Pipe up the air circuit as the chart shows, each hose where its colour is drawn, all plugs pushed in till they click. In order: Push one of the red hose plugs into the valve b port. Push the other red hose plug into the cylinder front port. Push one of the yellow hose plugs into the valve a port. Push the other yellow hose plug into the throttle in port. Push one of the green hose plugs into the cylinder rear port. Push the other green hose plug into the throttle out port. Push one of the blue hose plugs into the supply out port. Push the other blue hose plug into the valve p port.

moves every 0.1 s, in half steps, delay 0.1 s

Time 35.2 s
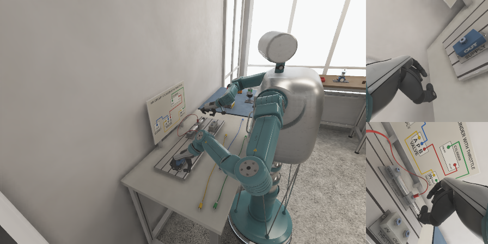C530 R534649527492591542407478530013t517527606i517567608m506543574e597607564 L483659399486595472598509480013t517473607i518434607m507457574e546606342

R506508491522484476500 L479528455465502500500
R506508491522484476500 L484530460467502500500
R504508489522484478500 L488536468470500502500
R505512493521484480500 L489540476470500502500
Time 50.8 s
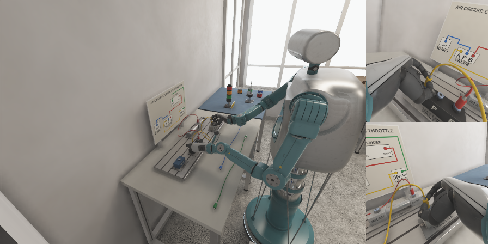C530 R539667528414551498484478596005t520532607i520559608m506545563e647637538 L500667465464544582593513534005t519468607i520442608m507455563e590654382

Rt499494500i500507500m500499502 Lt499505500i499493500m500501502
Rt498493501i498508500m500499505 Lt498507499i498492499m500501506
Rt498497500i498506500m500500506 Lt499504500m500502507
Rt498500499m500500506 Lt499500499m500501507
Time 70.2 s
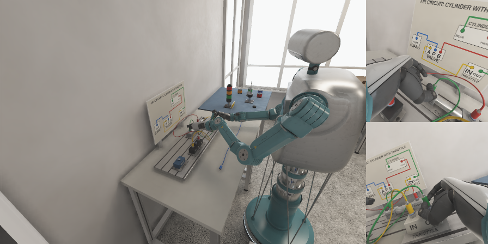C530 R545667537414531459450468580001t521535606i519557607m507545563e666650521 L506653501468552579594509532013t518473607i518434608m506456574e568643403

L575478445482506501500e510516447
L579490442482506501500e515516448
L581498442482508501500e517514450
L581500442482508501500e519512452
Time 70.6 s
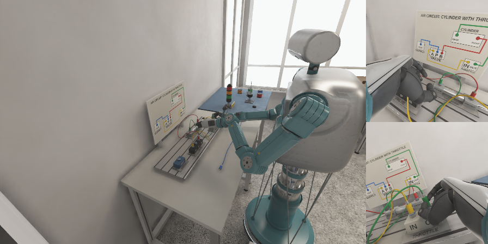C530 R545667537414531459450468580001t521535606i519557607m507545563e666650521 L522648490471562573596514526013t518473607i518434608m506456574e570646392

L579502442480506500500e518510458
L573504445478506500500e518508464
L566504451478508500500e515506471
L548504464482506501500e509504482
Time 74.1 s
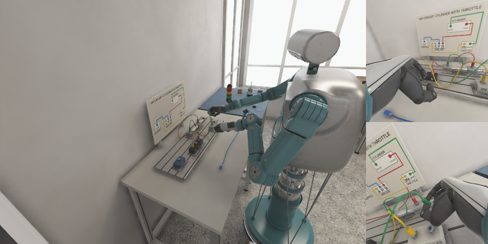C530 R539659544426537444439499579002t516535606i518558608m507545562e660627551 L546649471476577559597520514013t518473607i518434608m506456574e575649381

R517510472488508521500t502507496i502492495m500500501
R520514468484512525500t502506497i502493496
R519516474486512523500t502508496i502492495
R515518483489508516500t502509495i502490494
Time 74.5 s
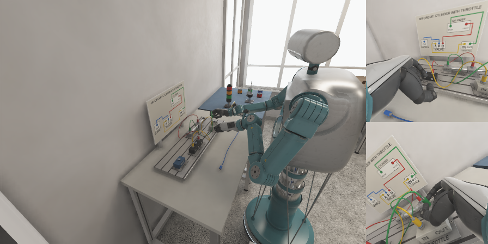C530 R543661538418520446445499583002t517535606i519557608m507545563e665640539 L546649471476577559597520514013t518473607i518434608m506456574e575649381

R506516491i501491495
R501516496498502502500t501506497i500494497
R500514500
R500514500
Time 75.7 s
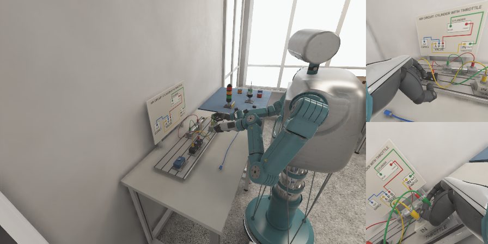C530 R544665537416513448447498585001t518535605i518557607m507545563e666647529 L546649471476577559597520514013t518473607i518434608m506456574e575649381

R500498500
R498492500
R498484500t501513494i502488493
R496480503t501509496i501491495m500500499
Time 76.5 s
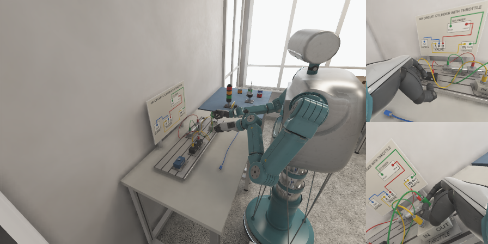C530 R543661538418519446445498583002t518534606i519558608m507545562e666644534 L546649471476577559597520514013t518473607i518434608m506456574e575649381

R483490526514490477500
R484492525510492480500t501509496i501491495
R492494520508494486500t502510495i502490494
R496496513507496493500t502512494i503488493
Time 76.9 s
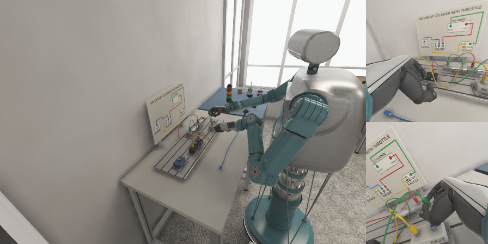C530 R539659543425535443440500580002t518534606i518557608m507545563e661630548 L546649471476577559597520514013t518473607i518434608m506456574e575649381

R499500504503498495500t502511495i502489494
Rt501506497i501493496m500500499
hold
hold
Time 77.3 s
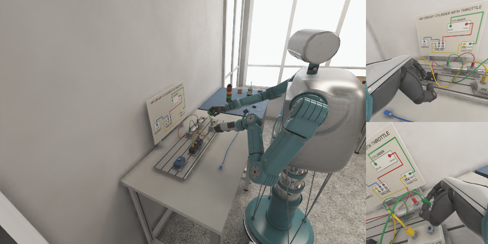C530 R539659544427538443439500579002t518534606i518557608m507545563e660626552 L546649471476577559597520514013t518473607i518434608m506456574e575649381

R504502489497502507500
R510506480495506515500
R517512470492510524500t501507497m500500501
R522514467491512528500
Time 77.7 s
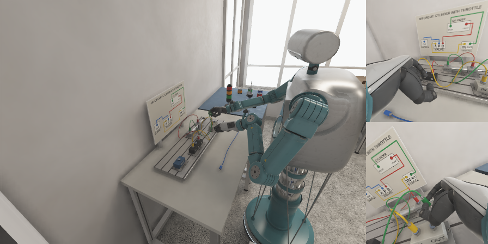C530 R540660541423531444441498581002t518534606i518557608m507545562e662631548 L546649471476577559597520514013t518473607i518434608m506456574e575649381

R521518474490512524500t501509496i502491495
R515518483493508518500t501510495i502490494
R507518493i502491495
R502516498499502504500t501506497i501494496m500500499
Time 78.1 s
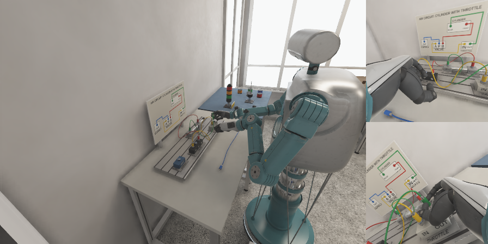C530 R544662537416516448447494584002t518534606i519557608m507545563e667646530 L546649471476577559597520514013t518473607i518434608m506456574e575649381

R500514500
R500514498
R500512500
R500508500
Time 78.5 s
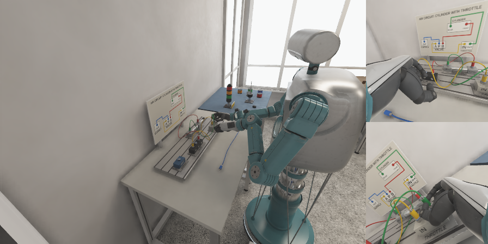C530 R544665537415514449447494585002t518534606i519558607m507545562e666648527 L546649471476577559597520514013t518473607i518434608m506456574e575649381

R500506500t501507497i501493497m500500501
Rt501509496i502491496
Rt501510495i502490495
Rt501512494i502489493
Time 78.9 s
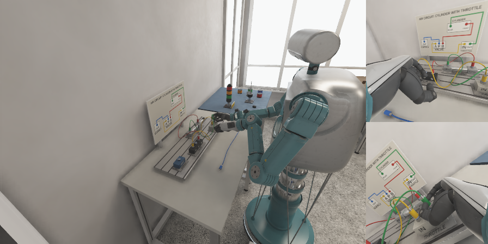C530 R544666537415514449447493585002t519534606i519557607m507545563e666648527 L546649471476577559597520514013t518473607i518434608m506456574e575649381

Rt500513493i501488492
Rt501515493i502486492
R500508500502500500500t501515492
R500514500505500503500
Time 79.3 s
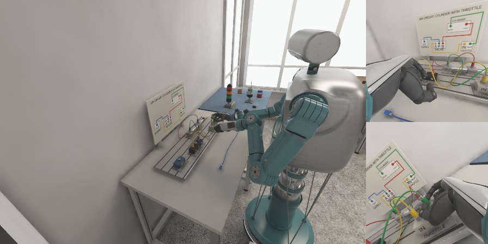C530 R544666537415514449447493585001t519535606i519557607m507545563e666648527 L546649471476577559597520514013t518473607i518434608m506456574e575649381

R500520500507500503500
R502524498507500503500
R502528498507500503500
R502530498506500501500
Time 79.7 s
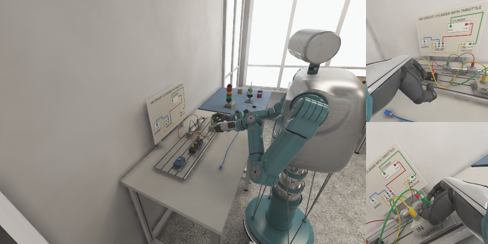C530 R544667537415514449448487584001t521535605i518557607m507545563e665649525 L546649471476577559597520514013t518473607i518434608m506456574e575649381

R500526498
R500522498
hold
hold
R500512498500502498500
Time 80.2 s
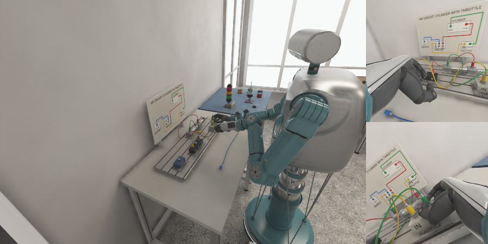C530 R544669537415514449448485584001t522535605i518557607m507545563e664649524 L547649471476577559597520514013t518473607i518434608m506456574e575649381

R500506498
R500498498500500498500
R498494498
R498494498
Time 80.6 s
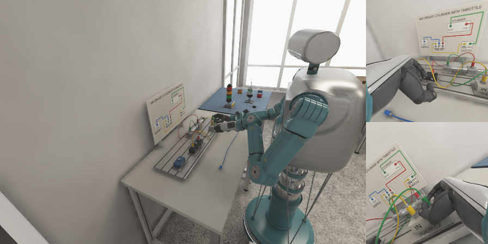C530 R545668537415515450448485584001t521535605i518557607m507545563e665649524 L546649471476577559597520514013t518473607i518434608m506456574e575649381

hold
hold
R498498498
R498500498t500511495i502489494
Rt500504498i501496498
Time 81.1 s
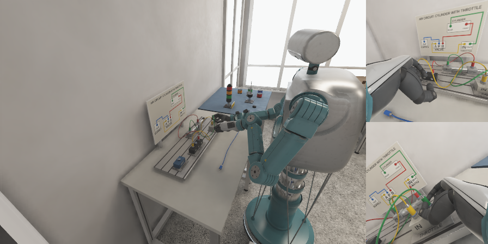C530 R545668537415515450448485584001t520535605i518557607m507545563e665649524 L546649472476577559597520514013t518473607i518434608m506456574e575649381

Rt500499500i500501500
Rt500499500
Rt500498500i500501500
Rt500497500i500502500
Rt499494501i499506500m500499502
Rt498493500i499509500m500499505
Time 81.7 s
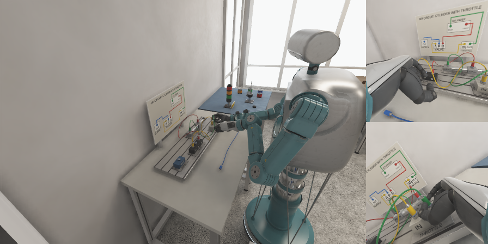C530 R544668537415515450448485584005t520533605i518560608m507545563e665649524 L546649471476577559597520514013t518473607i518434608m506456574e575649381

Rt498495501i499506500m500498507
Rt498499500m500499507
R502500502m500500506
R507498505t499501500
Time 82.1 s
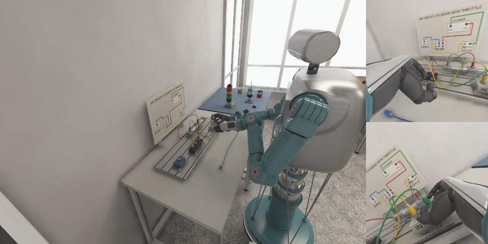C530 R544668536415515450448485584014t518526606i517567608m507543570e665649524 L546649471476577559597520514013t518473607i518434608m506456574e575649381

R514494510m500500503
R527488515502500498500 L500500500498502500500
R538482517503500495500 L502500500494504503500
R546474518508500490500 L504498499489510506500
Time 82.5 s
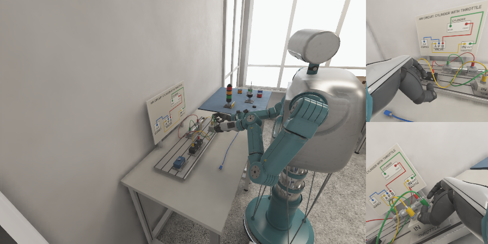C530 R547667538415516450448485584013t517527606i517567608m507543574e668648526 L546649471476578558597520513013t518473607i518434608m506456574e575648381

R552470517513498485500 L504498499481518510500
R556468516519498480500 L504500497478522510500
R560470515522498475500 L506500497478522510500
R566472514523496473500 L507498497478522510500
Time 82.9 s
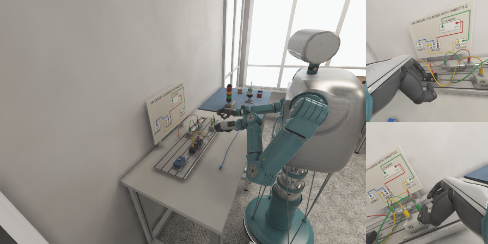C530 R558661542417529452446483582013t517527606i517567608m507543574e681642535 L547649471477583551596527499013t518473607i518434608m506456574e571647380

R572474515523496471500 L507498497476522513500
R576480516523498471500 L507498497476522513500
R579484518525498471500 L507500497476522511500e471480499
R583488519525496471500e549390546 L509500496478522510500
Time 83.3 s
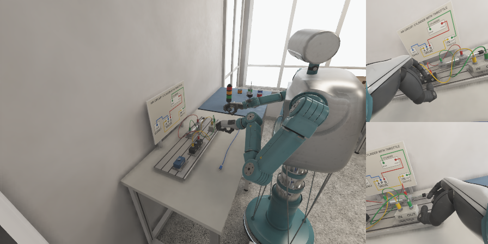C530 R574657546427553458441481578013t517527606i517567608m507543574e695625547 L549649470477589540592533479013t518473607i518434608m506456574e567644379

R583492519523496471500 L509500494478522510500
R568496515520498476500 L507502495481518508500
R553496512515498483500 L506502497485514507500
R547498513513500485500e502410522 L506502499487512507500
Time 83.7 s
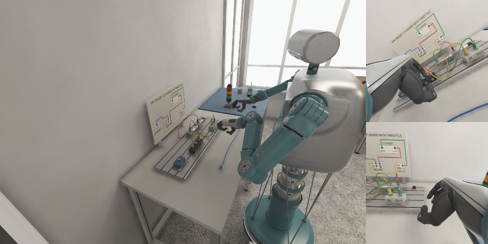C530 R591656550440573468436480574013t517527606i517567608m507543574e704603555 L550649468476593529585535460013t518473607i518434608m506456574e562640379

R547500511513500483500e468370535 L506502499489512506500
R551498509513496483500e441350534 L506504497487512507500
R559496509515496481500e448370516 L505506495485514507500
R568496515518498478500e473402497 L507506497483516507500
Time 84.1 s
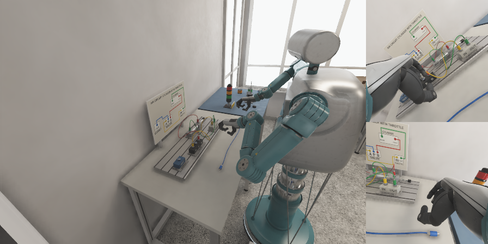C530 R602656552450583475432480571013t517527606i517567608m507543574e699578561 L552650468473594522579534449013t518473607i518434608m506456574e560639379

R581498521521500474500e487414486 L511508496480520510500
R590500525523498471500e498420480 L511512496478522510500
R591506527525498469500e496434480 L511516494476522511500
R589510530525498469500e489444484 L511518494476522511500
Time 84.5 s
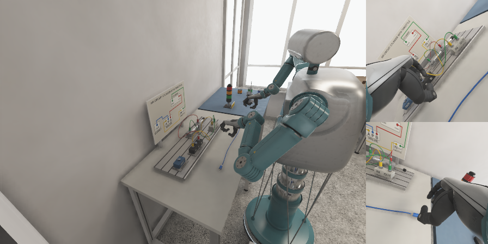C530 R619655557466593488428482567013t517527606i517567608m507543574e695558559 L553652466469594512568531434013t518473607i518434608m506456574e557636379

R588516532525498469500e482458489 L511520496478522510500
R584520533525498471500e478472494 L509522496478522510500
R581524529525498471500e478486500 L509524496476522513500
R578524524525498469500e477496506 L509524496476522511500
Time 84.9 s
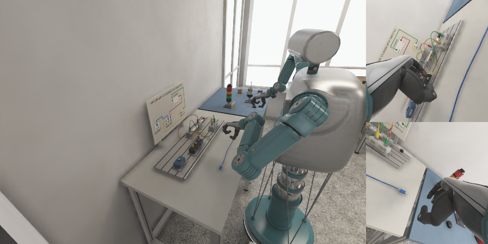C530 R639659564487599506424486563013t517527606i517567608m507543574e693550556 L555656465463593502554523419013t518473607i518434608m506456574e555634380

R575526518525498469500e480508512 L509524496478522510500
R570530513525498469500e485522515 L509526496478522510500
R561532509525498471500e491536518 L507530497478520510500
R552530504525498471500 L506530499480518510500
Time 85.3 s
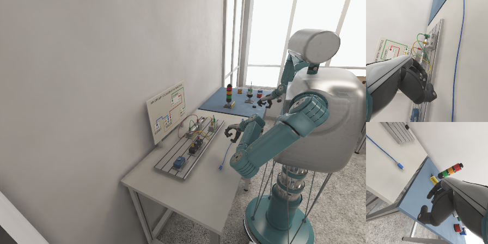C530 R656664569508597524420492560013t517527606i517567608m507543574e689551558 L557662463454589492538512408013t518473607i518434608m506456574e553632381

R540530494525498471500 L506534499483516507500
R528530487522500475500 L506534497489512504500
R515522485515500481500 L502530498494506503500
R506514487510500488500 L500524500496504503500
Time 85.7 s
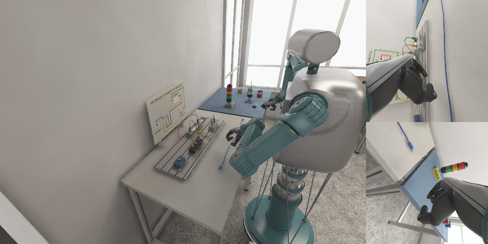C530 R665670569526588540418498558013t517527606i517567608m507543574e691563562 L558668463448584487527502404013t518473607i518434608m506456574e553632382

R500506492 L500512500
hold
hold
L500500500
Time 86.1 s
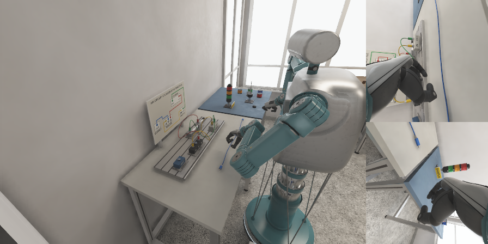C530 R666672568531584544418500558013t517527606i517567608m507543574e693568562 L558671463447583486525500403013t518473607i518434608m506456574e554633382

hold
B501501502
B504503513
B509507529
B513512546
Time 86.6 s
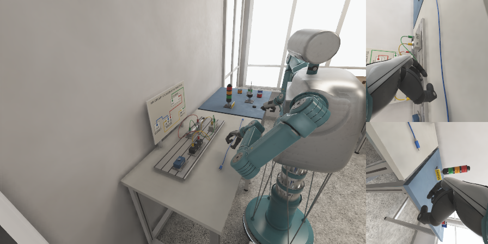C530 R661672568530584545417500556013t517527606i517567608m507543574e691568563 L556671460447583485528500404013t518473607i518434608m506456574e554633381

B516515557
B517516562
B516516561
B514514554
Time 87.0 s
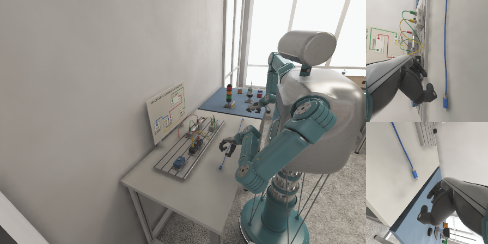C530 R628672566522584549408500540013t517527606i517567608m507543574e661568565 L543671441451584476544500410013t518473607i518434608m506456574e555633364

B511510540
B506506523
hold
L504498502500500500500
